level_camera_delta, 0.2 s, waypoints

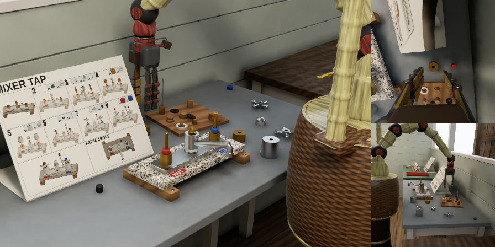R -97 697 1758, 1 100 -1, -63 1 78, 54. Base. Camera 810, 2 40 92, 100 -4 0

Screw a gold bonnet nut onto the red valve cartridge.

R499537501501491501500 B500500500
